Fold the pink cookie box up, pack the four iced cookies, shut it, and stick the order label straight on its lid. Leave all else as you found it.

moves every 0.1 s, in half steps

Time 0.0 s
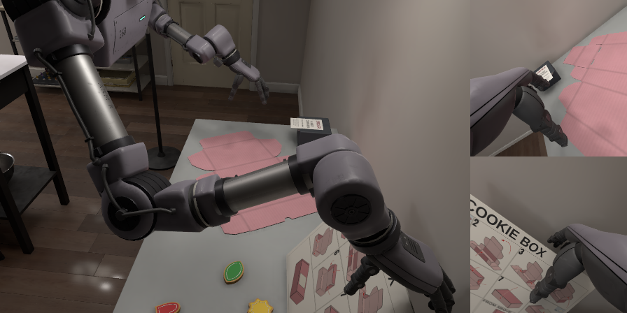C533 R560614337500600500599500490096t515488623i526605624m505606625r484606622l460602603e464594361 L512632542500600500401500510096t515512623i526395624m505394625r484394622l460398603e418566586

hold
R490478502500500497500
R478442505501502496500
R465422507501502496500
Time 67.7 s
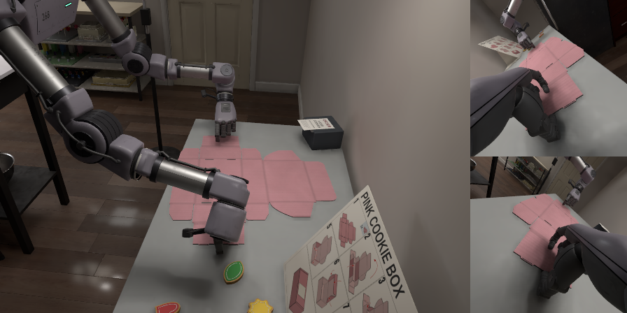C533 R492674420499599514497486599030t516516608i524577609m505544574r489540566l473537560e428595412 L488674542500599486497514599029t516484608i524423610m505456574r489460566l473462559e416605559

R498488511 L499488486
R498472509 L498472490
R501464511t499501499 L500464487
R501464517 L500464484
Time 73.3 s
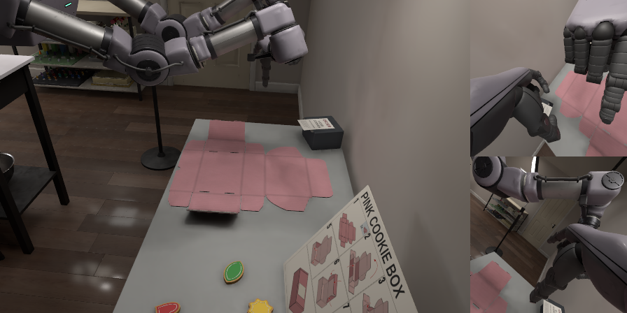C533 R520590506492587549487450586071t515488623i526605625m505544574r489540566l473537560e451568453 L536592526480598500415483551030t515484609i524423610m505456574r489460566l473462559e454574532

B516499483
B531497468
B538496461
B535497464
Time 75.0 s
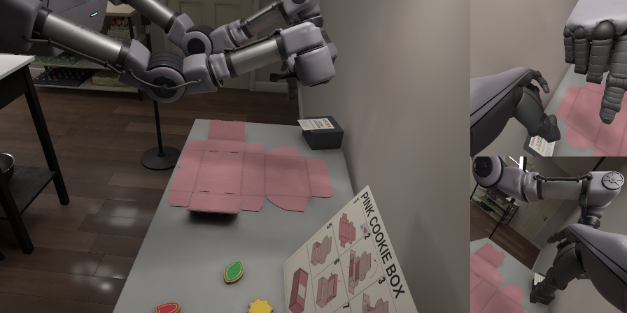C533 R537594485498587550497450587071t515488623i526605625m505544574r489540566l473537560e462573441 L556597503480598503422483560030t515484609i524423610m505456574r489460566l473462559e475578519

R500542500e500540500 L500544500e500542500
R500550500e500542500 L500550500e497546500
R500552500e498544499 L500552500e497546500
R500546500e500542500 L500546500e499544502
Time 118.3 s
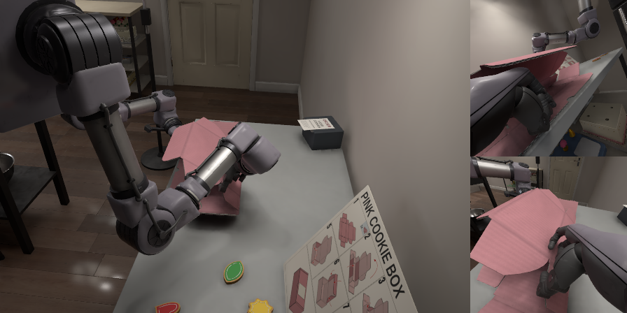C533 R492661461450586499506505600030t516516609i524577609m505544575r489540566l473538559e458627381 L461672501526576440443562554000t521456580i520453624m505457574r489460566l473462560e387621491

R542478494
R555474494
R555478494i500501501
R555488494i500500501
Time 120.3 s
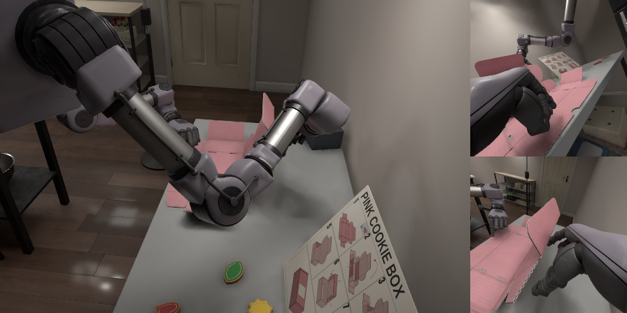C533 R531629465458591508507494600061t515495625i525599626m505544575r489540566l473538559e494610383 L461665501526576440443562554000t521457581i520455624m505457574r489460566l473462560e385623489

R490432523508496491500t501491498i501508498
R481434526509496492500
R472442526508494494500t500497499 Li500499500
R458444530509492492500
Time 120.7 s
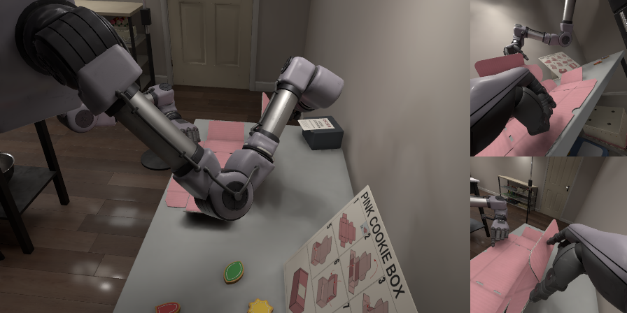C533 R526615470464592512503488599069t515488623i525601626m505544575r489540566l473538559e496609386 L461665501526575440443562554000t521456580i520454624m505457574r489460566l473462560e386622489

R450446534511492491500
R440454536509490489500 Li500498501
R435462536510490488500 Li500498501
R438476536512490489500
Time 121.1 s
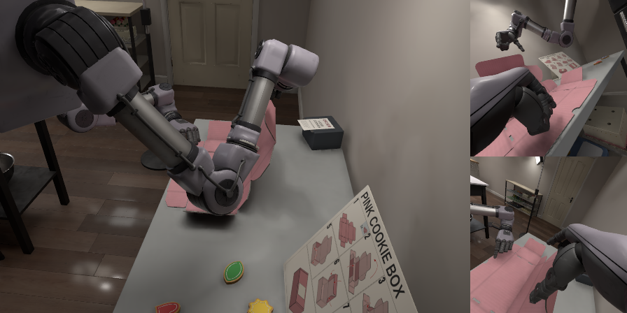C533 R513605478471594518494480598070t515487623i525601626m505544575r489540566l473538559e491613394 L461665501526575440443562554000t521456580i520453624m505457574r489460566l473462560e386622489

R442488534512490489500
R449502532512492489500 L500500500
R454512532513494490500
R457524532512494489500
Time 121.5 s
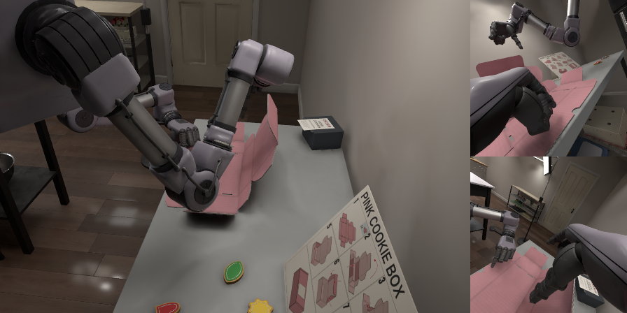C533 R503607486478594526487471595070t515487623i525601626m505544575r489540566l473538559e478619405 L461665501526575440443562554000t521456580i520453624m505457574r489460566l473462560e386622489

R458534530512496489500
R457546529510498488500
R459554526509498487500
R473536516
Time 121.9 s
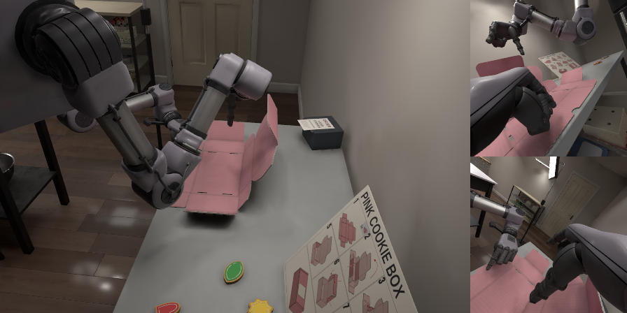C533 R495615491485594532482466592070t515487623i525601626m505544575r489540566l473538559e458625413 L461665501526575440443562554000t521456580i520453624m505457574r489460566l473462560e386622489

hold
R503500500
hold
hold
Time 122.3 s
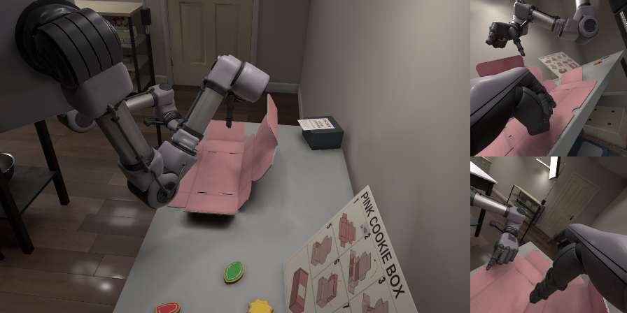C533 R494617492485594532482466592070t515488623i525601626m505544575r489540566l473538559e456625414 L462665501526575440443562554000t521456580i520453624m505457574r489460566l473462560e386622489

hold
hold
R502500501
hold
hold
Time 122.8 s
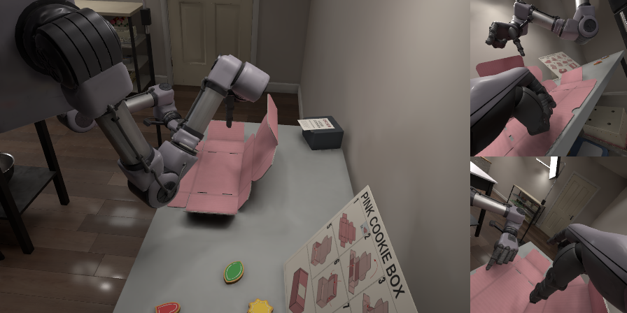C533 R494617492485594532482466592070t515488623i525601626m505544575r489540566l473538559e456625414 L461665501526575440443562554000t521456580i520453624m505457574r489460566l473462560e386622489

hold
hold
B494499494
B480498483
B464496470
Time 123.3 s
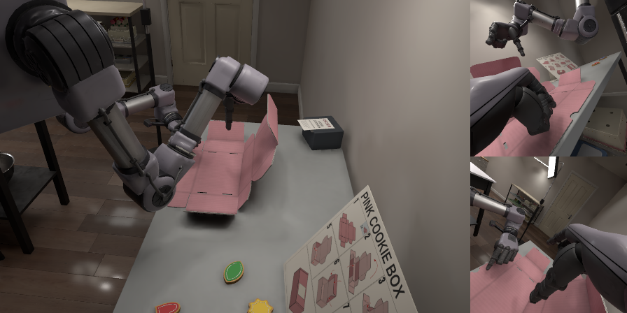C533 R493616485486594533485465593070t515488623i525601626m505544575r489540566l473538559e454625410 L461665495524576439445562556000t521456580i520453624m505457574r489460566l473462560e385622487

R495504490500500500500 B453495460
R498502496 B446495454
B446495454
B453496460
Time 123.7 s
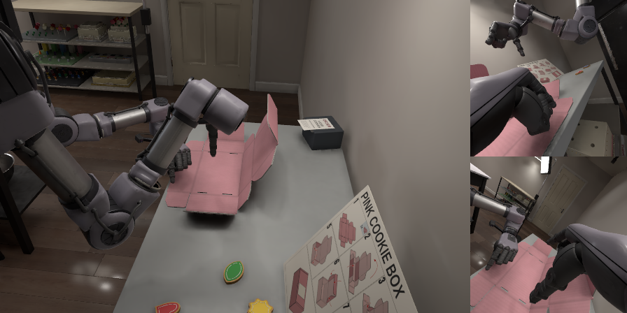C533 R486617452491593534498465594070t515488623i525601626m505544575r489540566l473538559e437625384 L455665466515575436453562563000t521456580i520453624m505457574r489460566l473462560e379622470

B464497469
B478498481
hold
hold
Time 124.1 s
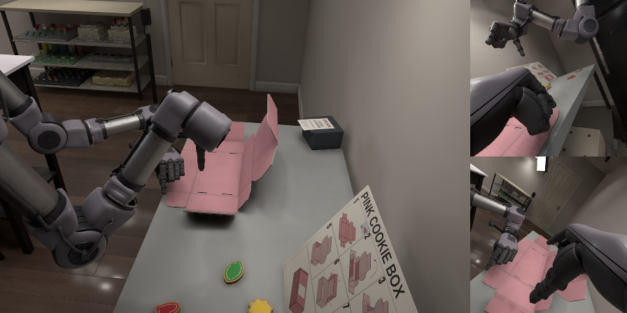C533 R482617441493593535502465594070t515488623i525601626m505544575r489540566l473538559e428625373 L452665457512575435456562565000t521456580i520453624m505457574r489460566l473462560e375622462

hold
hold
hold
hold
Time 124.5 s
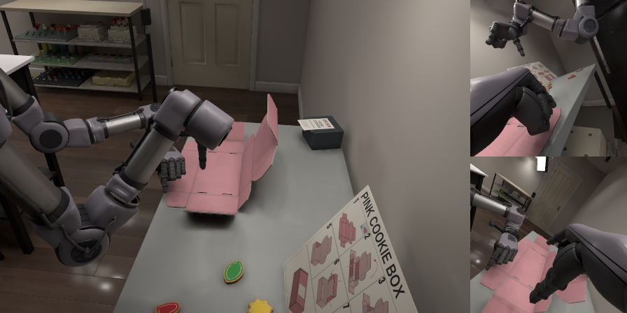C533 R482617442493593535502465594070t515488623i525601626m505544575r489540566l473538559e428625373 L452665458512575436456562565000t521456580i520453624m505457574r489460566l473462560e376622462

hold
hold
hold
L500472500
L500446500
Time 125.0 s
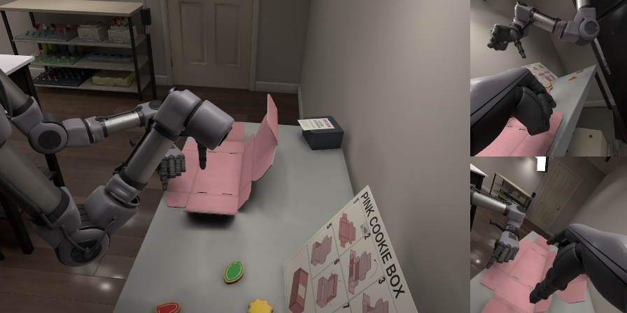C533 R482617442493593535502465594070t515488623i525601626m505544575r489540566l473538559e428625373 L452663458512575436456562565000t521456580i520453624m505457574r489460566l473462560e375623462

L500460500
L500486500
hold
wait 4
L502500501
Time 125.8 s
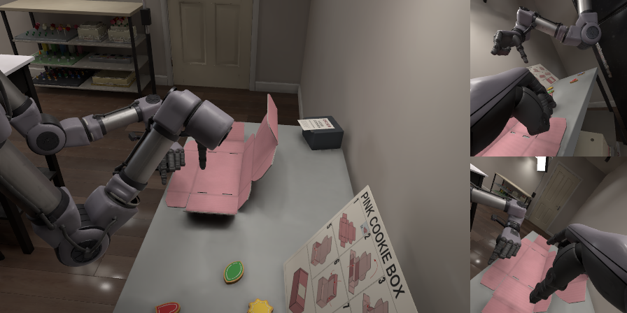C533 R482617442493593535502465594070t515488623i525601626m505544575r489540566l473538559e428625373 L452658458512575436456562565000t521456580i520453624m505457574r489460566l473462560e374623461

hold
hold
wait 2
Rt514509503i501505498m500499504r500500501
Rt543534499i502523489m500505526r501498513l500500504
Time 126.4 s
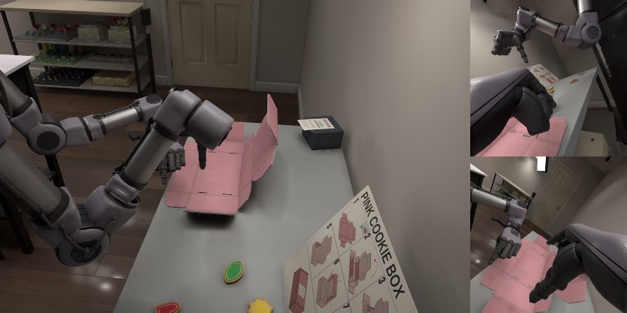C533 R482617442493593535502465594069t515488623i525601626m505544575r489540566l473538559e428625373 L453658458512575436456562565000t521456580i520453624m505457574r489460566l473462560e374623461

Rt559564483i504534480m500546550r499521545l499505525
Rt542585462i504536475m500599529r495571550l493538544
Rt499585453m500601497r491601517l485575528
Ri501511490l484574502
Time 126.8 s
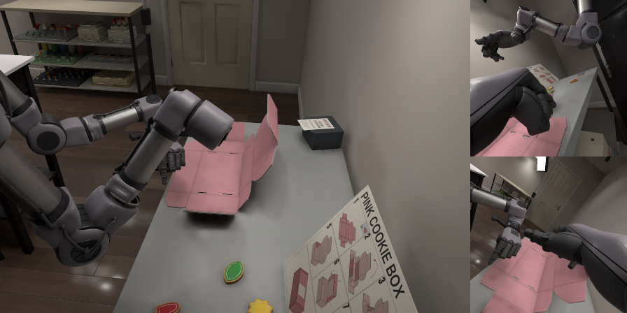C533 R482617442493593535502465594041t579578589i529636606m505632619r484604621l466574605e428625373 L453658458512575436456562565000t521456580i520453624m505457574r489460566l473462560e374623461

Rt481524486i501507492m500519486
Rt494502501i499496504m500499501r499507494l497513490
Rt496488509i496468522m500462521r502485510l501497502
Rt490474513i493435527m500413510r506433515l507467514
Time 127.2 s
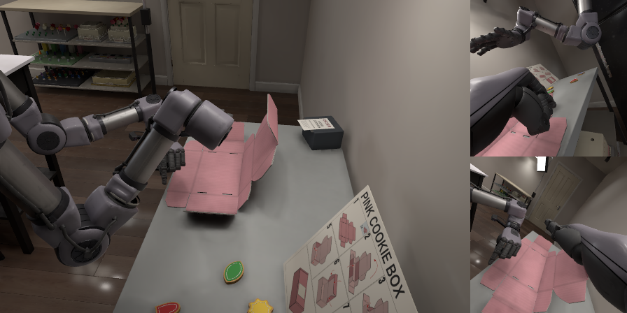C533 R482617442493593535502465594022t559598579i529630611m505641613r481636605l457616591e428625373 L453658458512575436456562565000t521456580i520453624m505457574r489460566l473462560e374623461

Rt478462509i492424516m500404473r508406482l515431499
Rt467455497i494440501m500436453r506424456l514430468
Rt473467493m500478464r502467455l508458457
Rt486483495i499487496m500496487l502488472
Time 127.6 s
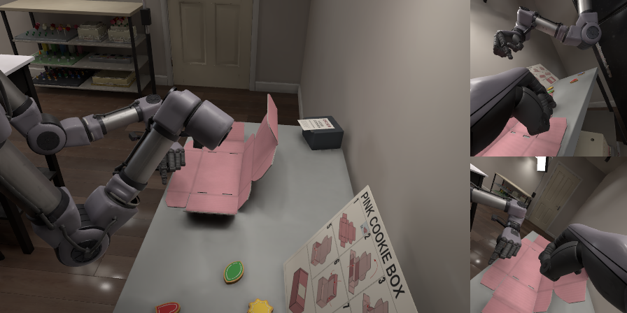C533 R482617442493593535502465594000t528550585i521551626m505545581r489540576l473538570e428625373 L453658458512575436456562565000t521456580i520453624m505457574r489460566l473462560e374623461

Rt494497495i500496499m500499494r500499493
Rt497497498m500500495r500500495l500500496
Rr500501496 Lt500499506i501493502
Rt499498500i500498499r500501497 Lt498506527i502475505
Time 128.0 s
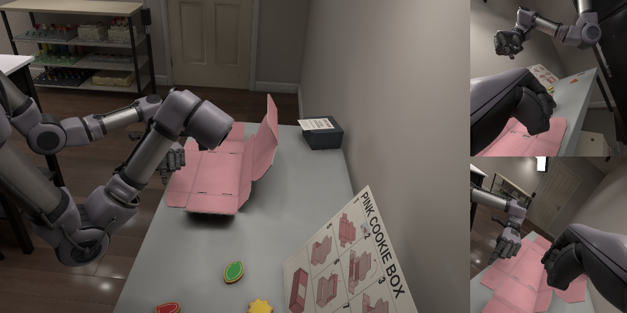C533 R482617442493593535502465594000t521545580i520548625m505544574r489539567l473538560e428625373 L453658458512575436456562565000t521456582i520452625m505457574r489460566l473462560e374623461

Ri500499500 Lt496529542i504461504
Lt495548535i504454499
Lt496549516
Lt498529502i502478496
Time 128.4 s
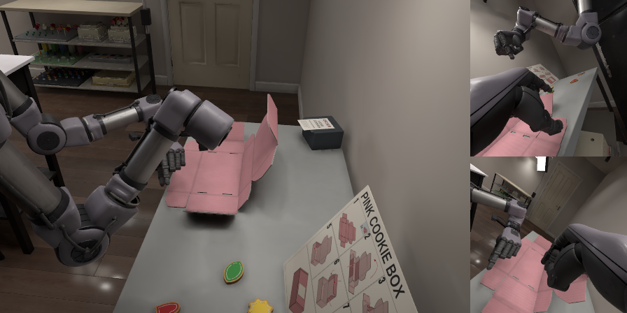C533 R482617442493593535502465594000t521544580i520547624m505544574r489540566l473538559e428625373 L453658458512575436456562565042t516491625i524411629m505457574r489460566l473462560e374623461

Lt499512498
Lt500504499
R502502501 L500502503502498501500t500498501i500499500
R515520505508494497500 L503506518506490505500t500493501i499504500
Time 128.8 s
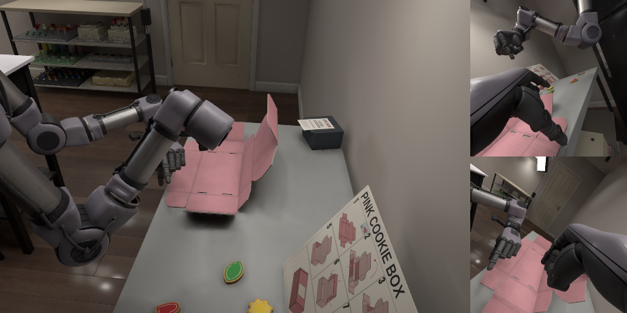C533 R483617442493593535502465594000t521544580i520547624m505544574r489540566l473538559e428625373 L453658458512576436456562565069t515511623i526397625m505457574r489460566l473462560e374623461

R529542509516490493500 L506512539515478510500t500490501i499508500
R535550511518490494500 L507516551519472511500t500489500i499509500
R533550517517490496500 L505516552519472511500t500490496i499509498
R523548525512492495500 L507514553519474511500t500490491i499510493
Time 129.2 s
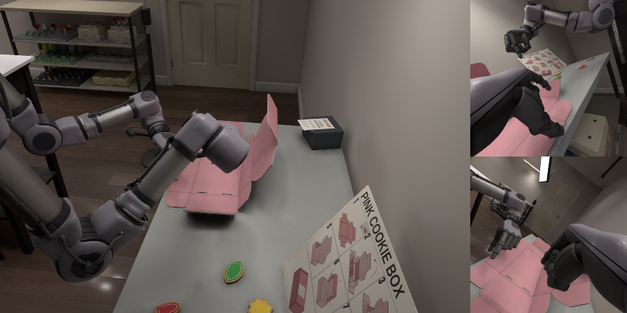C533 R489627445493589545493454589000t521544580i520547624m505544574r489540566l473538559e433625365 L454661468516584448439550562049t515497624i525409625m505457574r489460566l473462560e370624462

R513546527511494493500 L508514552521472510500t500490487i499510489
R503546534511494493500 L505516552519472508500t500492488i499510486
R500550540508494494500 L505516552521472510500t500496493i500504493
R501552551507496492500 L507514553521474510500t500498498i500501498
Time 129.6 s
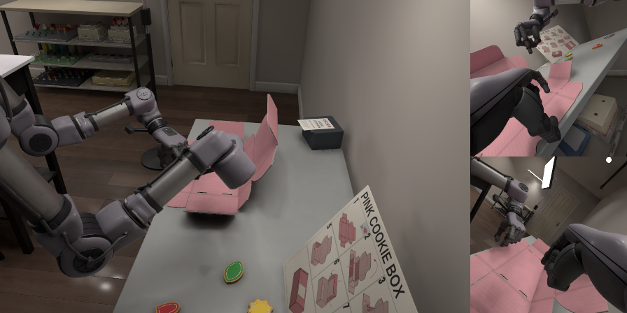C533 R491637453494586551487448585000t521544580i520547624m505544574r489540566l473538559e432625369 L455665481518592465424536554031t515486610i524422611m505457574r489460566l473462560e368625463

R506556558506500490500 L510514553521474510500t500496499i500503500m500500499r500500499l500500499
R512558566503502487500 L507514548519476508500t500499499i500501499m500500501r500501500l500501500
R521560574498504487500 L506510542518476507500t500499500i500501500m500500501r500501500
R525556579495504488500 L506510536515480507500t500498499i500502499m500500499r500500499l500500499
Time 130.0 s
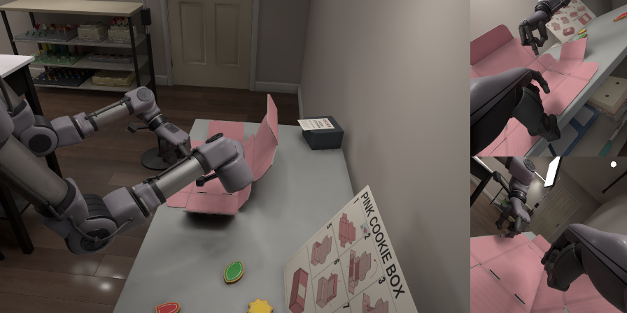C533 R494650467501585553483448583000t521544580i520547624m505544574r489540566l473538559e431623380 L457668492517597481413524542029t515484609i524423611m505457575r489461566l473463560e368625462

R525554582493504486500 L507510532513482506500t501494499i500506498m500500497r500500497l500500497
R521550584489502485500 L505508528513484506500r500500497
R518546587486500485500 L505508525512486505500t500503500i500498499m500500501r500500502l500500501
R513534574486496485500 L503506521509490502500
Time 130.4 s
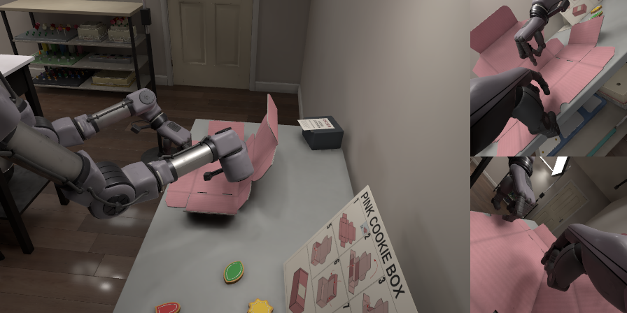C533 R498662485510588547479455587000t521544580i520547624m505544574r489540566l473538559e438613396 L458670499514599492407516533022t516479608i523427609m505457572r489460564l473463557e369625460

R507524556488496487500 L503504515506492502500
R501512530491498492500 L501504508i500498500
hold
hold
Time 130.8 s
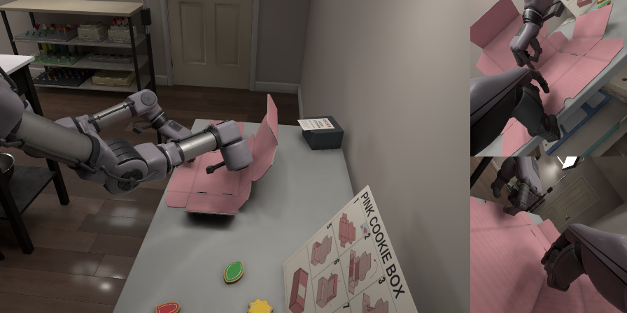C533 R499665493514590542474463589000t521544580i520547624m505544574r489540566l473538559e442607403 L458671501513599495406514530029t515484609i524423609m505457574r489460566l473463559e370625460

hold
R504500501500504503500 L499498504
R507500501499510507500 L495502509502502501500
R510500501499512510500 L499512507
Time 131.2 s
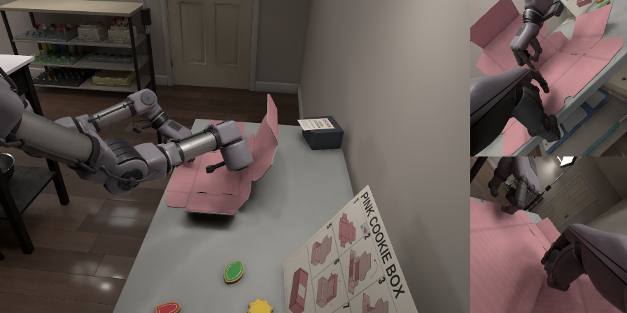C533 R500665493514590541478462590000t521544580i520547624m505544574r489540566l473538559e442607404 L458671502513599496406514531029t515484609i524423609m505457574r489460566l473463559e370625461

R508500499500512513500 L506520502
R508500499498512511500 L507514498
R508500499499512510500 L504506498
R507500501499510510500 L507502498
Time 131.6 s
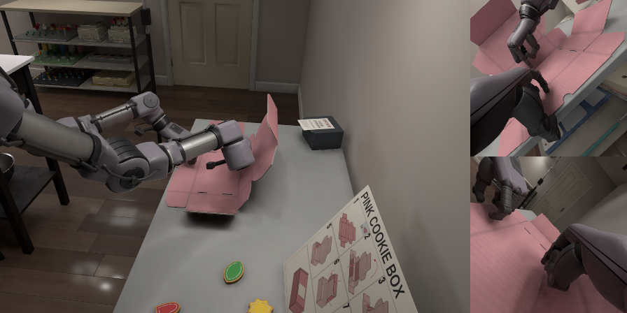C533 R501665493509591540490461592000t521544580i520547624m505544574r489540566l473538559e443606404 L459674502513599496406513531029t515484609i524423609m505457574r489460566l473463559e371624462

R507502501499510510500 L514500499
R510500501499512510500 L520500498
R508498499498512511500 L520500498
R508500499498512511500 L518500497
